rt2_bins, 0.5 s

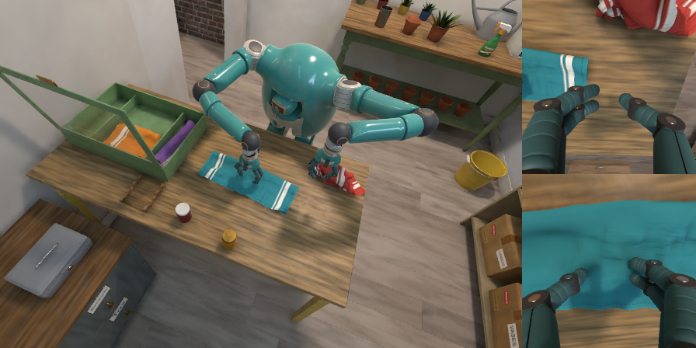R 479 21 35, -2 1 -100, -12 99 1, 53, tips 0 -36 145, 12 34 147, -12 35 147. L 403 296 183, 0 0 -100, -18 98 0, 24, tips 0 21 146, 12 -20 146, -12 -20 147. Base. Camera 1080 342 1021, -53 -23 -81, -52 85 9

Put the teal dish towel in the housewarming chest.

0 128 128 120 128 128 128 147 128 128 128 128 128 128 128 128 128 128 128 128 128 128 128 206 128 128 128 128 128 128 128 128 128 128 128 128
